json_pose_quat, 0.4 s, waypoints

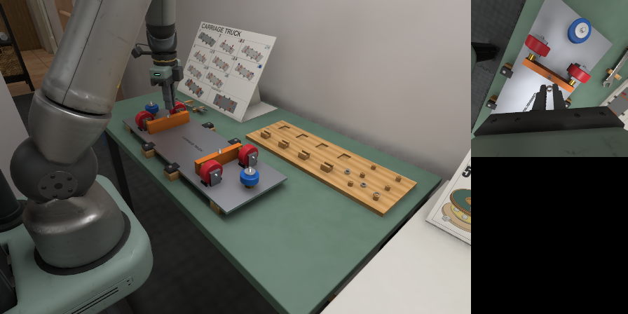R 381 287 81, 0 0 -100, 78 63 0, 12. Base. Camera 27 -465 423, 53 65 -55, 78 -62 1
{"arm": {"position": [0.381, 0.287, 0.081], "rotation": [0.000, -0.432, -0.902, -0.001], "gripper": 0.012}, "base": [0.000, 0.000, 0.000]}

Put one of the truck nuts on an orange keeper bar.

{"arm": {"position": [0.374, 0.299, 0.068], "rotation": [0.001, -0.424, -0.906, -0.001], "gripper": 0.007}}
